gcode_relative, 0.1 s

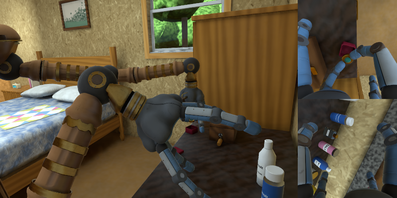R 660 -491 238, 77 -33 -54, 22 -67 71, 195, tips 0 -110 179, 109 0 179, 0 109 179, -109 0 179. L 899 61 64, 0 1 -100, -100 9 0, 25, tips 0 22 163, 122 0 174, 0 -22 164, -122 0 174. Camera 425 -836 473, 26 93 -27, 96 -29 -7

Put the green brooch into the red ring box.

T2 G91 G1 X0.2 Y-0.2 Z-4.0 A0.0 B0.0 C0.0 S10.2
